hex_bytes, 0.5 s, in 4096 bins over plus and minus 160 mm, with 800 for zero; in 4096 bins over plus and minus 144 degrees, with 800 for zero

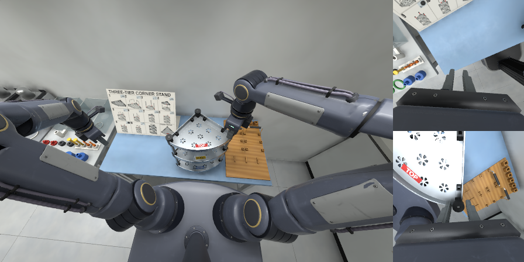R 145 449 291, 0 100 0, 55 0 83, 35. L -446 553 304, 0 100 0, 82 0 -57, 20. Base. Camera 784, 0 83 55, 100 0 0

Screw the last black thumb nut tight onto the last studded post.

8038057ED8037FE75AC03800800800800800800D27800800800
